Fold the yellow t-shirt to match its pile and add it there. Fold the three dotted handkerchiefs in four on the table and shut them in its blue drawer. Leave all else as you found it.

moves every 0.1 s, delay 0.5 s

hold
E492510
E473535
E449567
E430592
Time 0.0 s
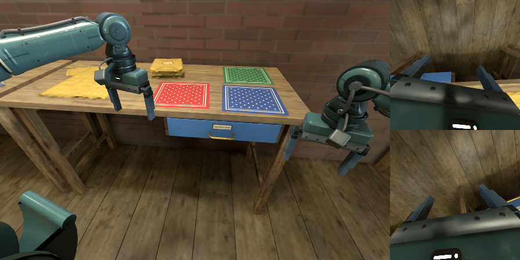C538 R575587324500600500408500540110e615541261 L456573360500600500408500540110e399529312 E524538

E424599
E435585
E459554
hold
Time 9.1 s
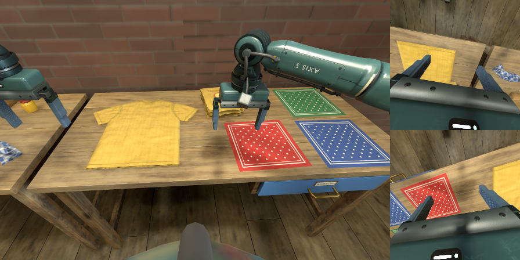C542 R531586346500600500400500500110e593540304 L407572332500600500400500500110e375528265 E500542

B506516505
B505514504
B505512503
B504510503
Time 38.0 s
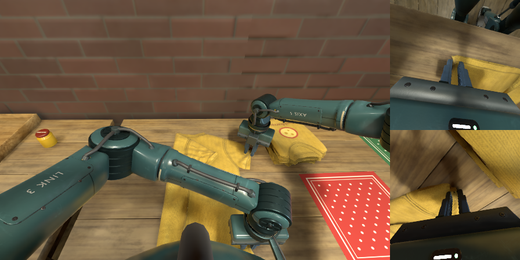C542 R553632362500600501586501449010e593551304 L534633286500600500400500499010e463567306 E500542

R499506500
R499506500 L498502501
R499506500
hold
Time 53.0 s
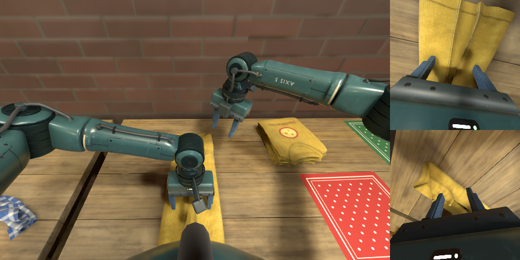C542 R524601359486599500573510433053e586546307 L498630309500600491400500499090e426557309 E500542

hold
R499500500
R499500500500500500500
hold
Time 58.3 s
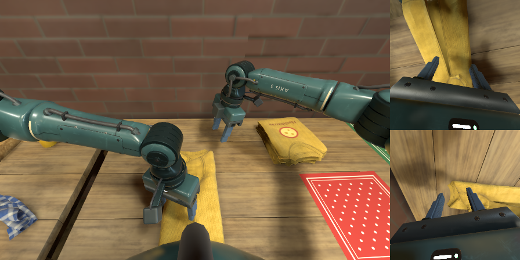C542 R521606360484599501533506406053e584549308 L488611302505600494412507547073e410544304 E500542

R497505500499505500500 L497501526503515498500
R497504499499505500500 L498501527503515498497e504498502
R498504500500505499500 L498501528503516498500
R498505500500504499500 L498501529503516499500
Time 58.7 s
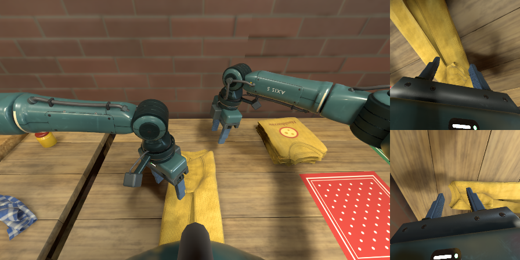C542 R520608360484599500526504403053e583549308 L484608314507600495426508567070e407544303 E500542

R497505500499504500500 L499503530503515499500
R498505500499505500500 L499504530503515498496
R498505500499505500500 L499505530503515498500
R497505500499505500500 L499506531503515498497
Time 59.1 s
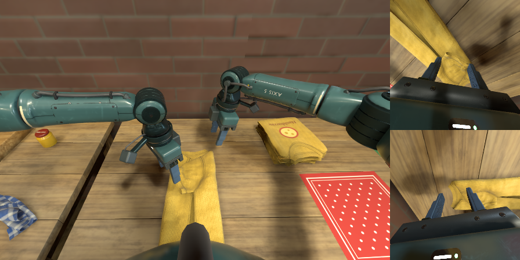C542 R519610360485599500518503402053e582550308 L483608326509600497444508583063e408544303 E500542

R497505500500505500500 L499507532503515498500
R498505500500504499500 L499508533503515498500e515505506
R498505500499504499500 L500511533503516499500e516504505
R498505500499504500500 L499512531504515499500
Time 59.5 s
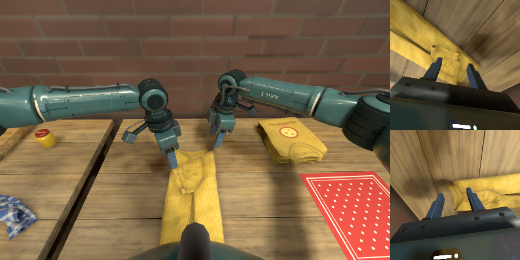C542 R518612360485599500510501401053e581551309 L482610341511599498468505595059e412546305 E500542

R499503500499503500500 L500507520503509499500
L500501507501503499497
L500500500500500500497
R500500500
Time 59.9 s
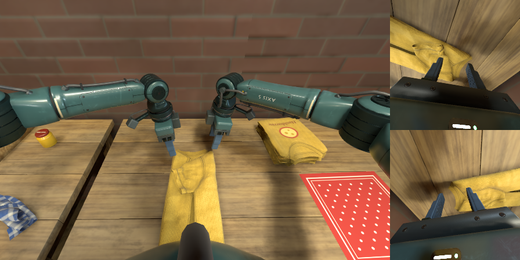C542 R517615360486599500504501400053e579553309 L482613354513599499488503599056e418549307 E500542

hold
hold
R498509500 L502508500
R496518501 L504517501
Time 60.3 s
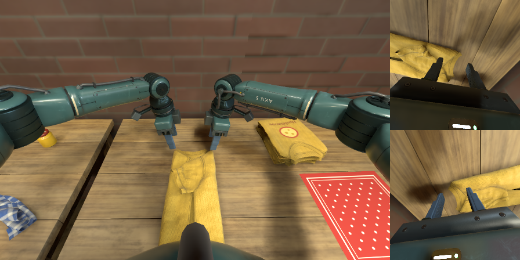C542 R516615360486599500501500400053e579553309 L482615361514599500500500600053e421550308 E500542

R496520502 L505520501
R497517502 L504517501
R498515501 L503515500
R498513501 L502513500
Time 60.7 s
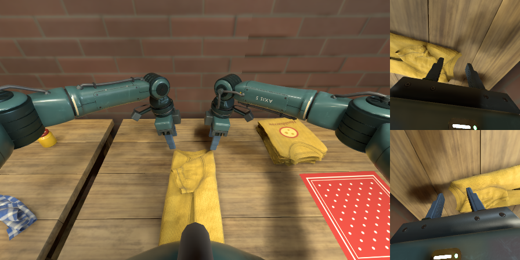C542 R516616360486599500501500400053e578553309 L482616361514599500499500600053e422551308 E500542

R499511500 L501512500
R500510500 L500510501
R500509500 L500509500
R500508500 L500508500
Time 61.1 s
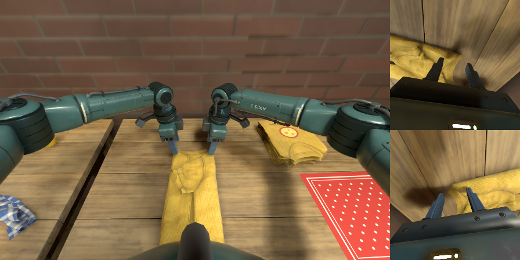C542 R515624361486599500501500400053e575557309 L483624361514599500499500600053e424555309 E500542

R500507500 L500507500
R500506500 L500506500
R500505500 L500506500
R500506500 L500505501
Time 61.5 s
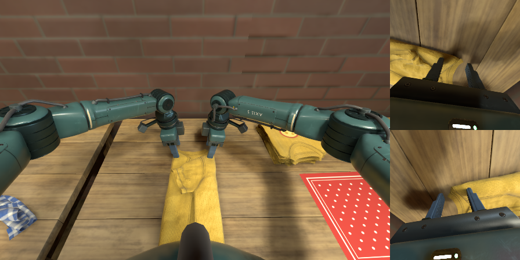C542 R514629361486599500501500400053e574560309 L484629361514599500499500600053e425558308 E500542

hold
hold
hold
R500506501497500500500 L499505501497500500500
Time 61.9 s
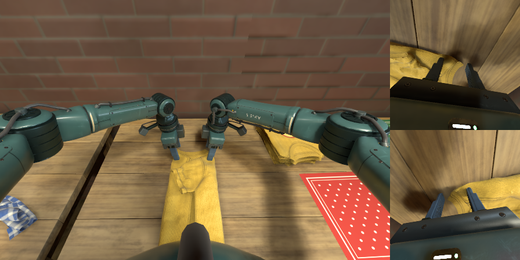C542 R514631361486599500501500400053e574561309 L484632361514599500499500600053e426559309 E500542

R500506500494500500496 L499505501494500500496e511500502
R500505499496500500500 L500504499495501500500
R500505499499500500494 L500503498498501500491
R500505498 L500504497
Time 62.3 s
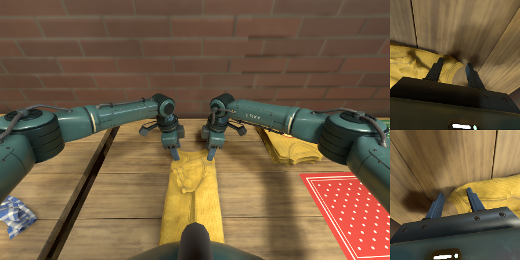C542 R514631361486599499501499400053e573561309 L484632361514599500499501600053e426559309 E500542

R500504496500500500494 L500504497500500500495
R500504496 L500503496
R500505498500500500495 L500503497500500500494
R500504497 L500503497
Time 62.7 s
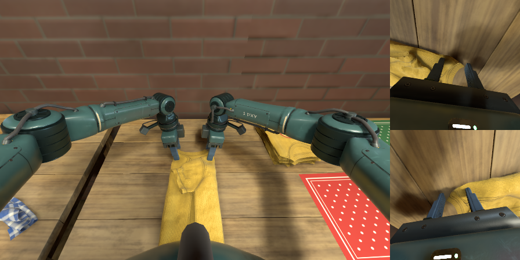C542 R514632361486599493501493400044e570562309 L484633361514599493500507600043e429559309 E500542

R500504497500500500494 L499503497500500500494
R500505497 L499503497
R501505498501500500494 L499504498500500500495
R501505497 L500504497
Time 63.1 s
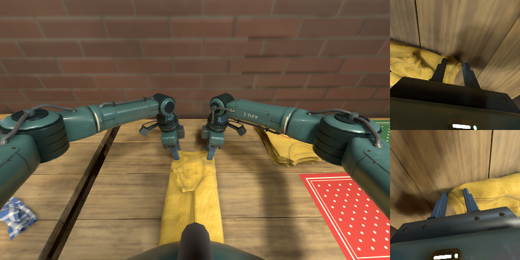C542 R514632360486599493501493400033e571562309 L484633360514599493500507600032e428559309 E500542

R501505498500500500495 L500504497500500500494
R500505497 L500503497
R500505497500500500494 L499504498500500500494
R501505496 L500504497
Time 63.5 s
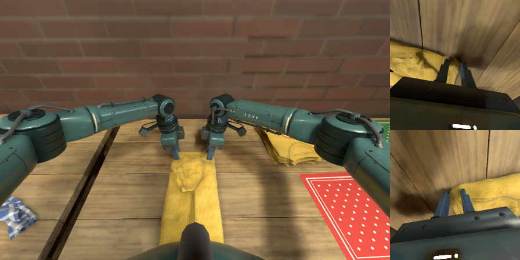C542 R514632358486599493501493400021e573561309 L484633359514599493500507600022e427559309 E500542

R501505497500500500496 L500504497500500501496
R501505497 L499504497
R501505497 L499504497
R501505496 L499504496499500500500
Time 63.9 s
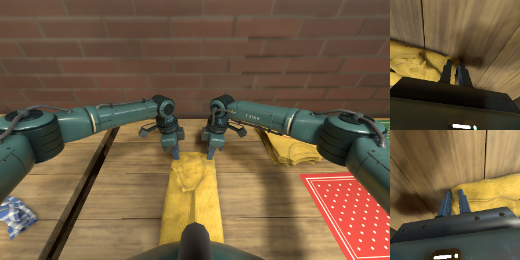C542 R514631357486599493501493400012e574561309 L484632358514599493500507600012e426559309 E500542

L499504496
R501505497
hold
hold
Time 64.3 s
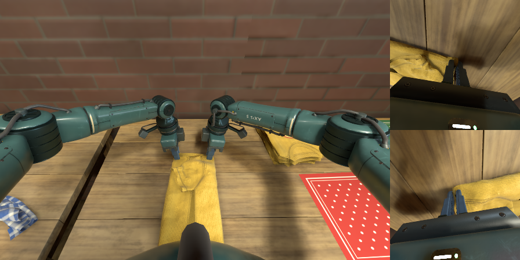C542 R514631356485599493501494400007e575561309 L484632357514599494500506600008e425559308 E500542

hold
R501500498500500499500 L499498497500500500500
R500494497501500499500 L499493496501500500500
R500490496 L499488496
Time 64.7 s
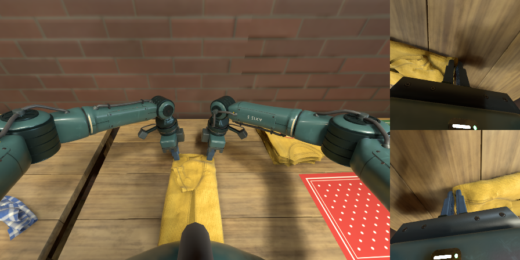C542 R514631356485599494501494400007e575561309 L484632356514599493500507600008e425559308 E500542

R500487496501500500500 L499485496501500500495
R500485495502500500495 L500485495502500500500
R500485494502500500500 L500485493502500500500
R500484492503499500500 L500483491503501500500
R500483490505498501500 L500483490505502500500e487487497
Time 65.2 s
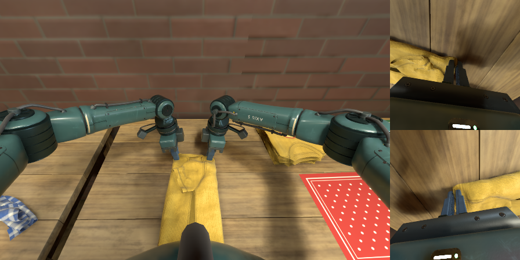C542 R514630354486599495501495400006e577560308 L484630355514599494500506600006e422557307 E500542

R500483488507497501500 L500482488507503500500e485486496
R500482486507497500500e516486496 L500482485507503500500e484487495
R500482483506497500500 L499482483506503500500
R500481483506497501500 L499481483506503500500
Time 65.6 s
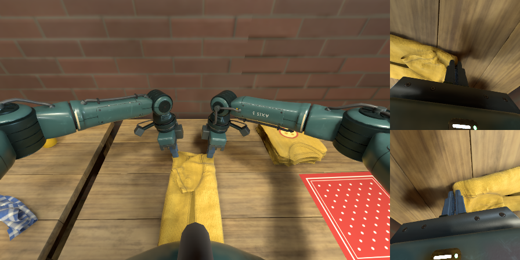C542 R514623352486599498501498400004e581556308 L484623352514599497500503600004e418554307 E500542

R500481482507497501500 L500482482506503499500
R500482482506497500500 L500483482506503499500
R499483482506497500500 L500483481506503500500
R500484482506497501500 L500484481506503500500
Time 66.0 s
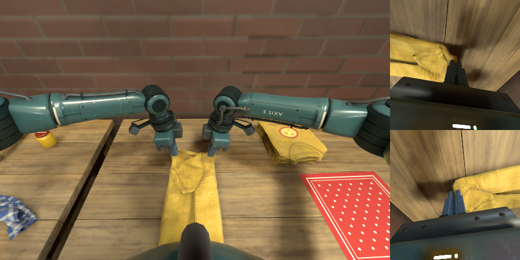C542 R514615346486599507505508400004e588550306 L484615346514599507504492600004e411547304 E500542

R500484481505497501500 L500484481505503499500
R500484480505497501500 L500485480505503499500
R500485479505497501500 L500485479505503499500
R500485478505497501500 L500485478505503499500e492490494
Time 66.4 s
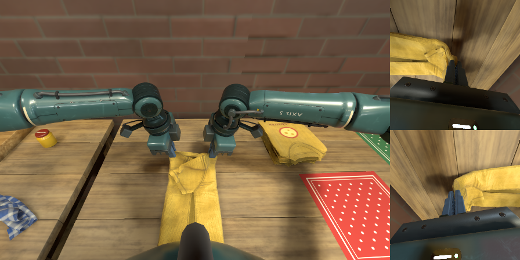C542 R514607338484597516510518402004e594546304 L484607338516597516508482598004e405543301 E500542

R500486477505497500500 L500485478505504499500e493489494
R500487479505497500500 L499487479505503499500
R500492488 L499493487503502500500
R500498496501499500500 L500498496
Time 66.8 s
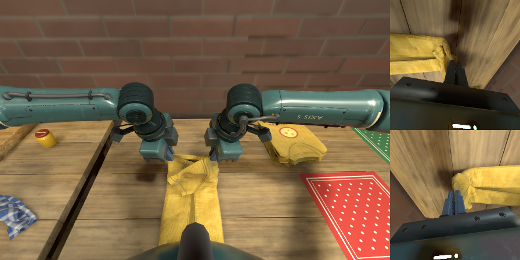C542 R514599329482595524514527405004e599543301 L484600329518595524512474596004e401540299 E500542

R500501500 L501500500500500500500
hold
R500500500 L500500500
hold
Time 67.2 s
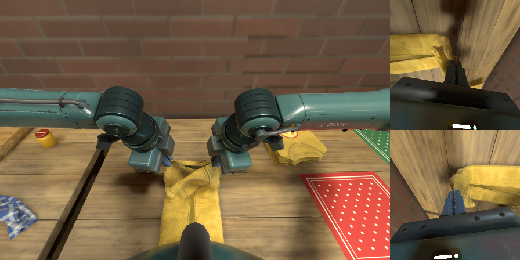C542 R514593320480593530517534408004e601541300 L484593320520593530516466593004e398537296 E500542

hold
hold
hold
hold
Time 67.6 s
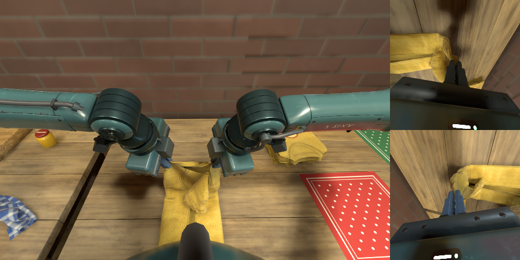C542 R514593320480593531518534408004e601541300 L484593320520593531517466593004e398537296 E500542

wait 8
R500500501 L500500501
R500500502 L500500502 B499500500
R500500502 L500500502 B497500500
R500500503 L500500503 B496500500
R500500504e500496500 L500500504 B496500500
R500500505 L500500505 B496500500
R500499506 L500500506 B495500500
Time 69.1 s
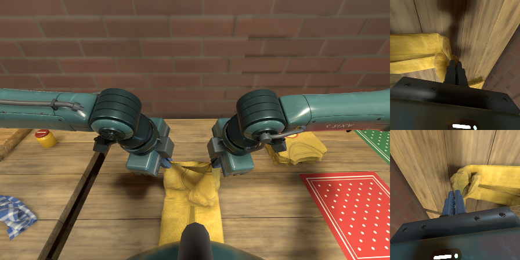C542 R514593320480593530518534408004e601541300 L484593320520593531517466593004e398537296 E500542

R500499507 L500500507 B493500500
R500500507 L500500507 B492500500
R500500508 L500499508 B492501500
R501500509 L501499509 B491501500
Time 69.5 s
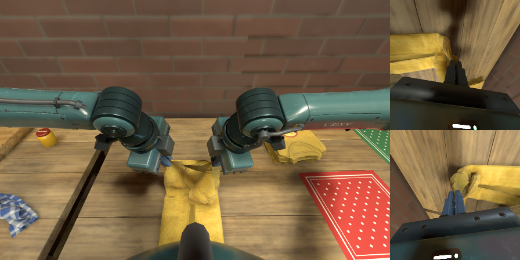C542 R514594322480593530518534408004e601540300 L484593322520593530517466593004e398537296 E500542

R500500510 L500500510 B490500500
R500500510 L500500510 B489500500
R501500511 L501500511 B489500500
R500500512 L500500512 B489500500
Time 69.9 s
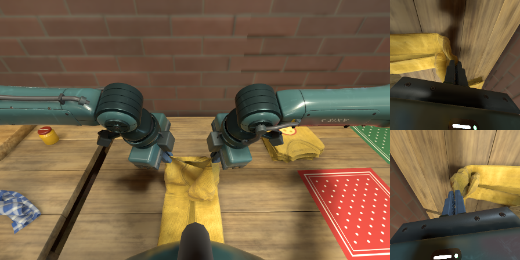C542 R514593325480593530518534408004e600540300 L484593325520593530517466593004e398537297 E500542

R500500513 L500500513 B488500500
R501500513 L500500513 B487500500
R501500513 L500499513 B486500500
R501500514 L501499514 B486501500
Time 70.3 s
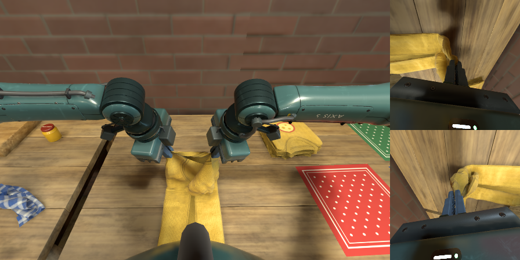C542 R514593329480593530518534408004e600540300 L484593329520593530517466593004e399538297 E500542

R500500515 L501500515 B485501500
R500500515 L500500516 B485500500
R501500515 L500500515501500500500 B485500500
R501500516 L501500515e505498503 B484500500
